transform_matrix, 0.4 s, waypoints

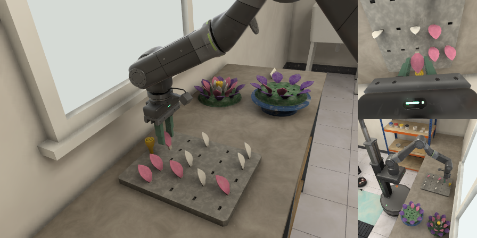R 701 16 102, 0 0 -100, 4 100 0, 35. Base. Camera 302 566 547, 46 -73 -50, -87 -49 -8
matrix: -0.999 0.038 0.002 0.701 0.038 0.999 0.003 0.016 -0.001 0.003 -1.000 0.102; gripper: 0.035
base: 0.000 0.000 0.000

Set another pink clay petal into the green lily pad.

matrix: -1.000 0.029 -0.003 0.677 0.029 1.000 -0.004 -0.043 0.003 -0.004 -1.000 0.182; gripper: 0.029
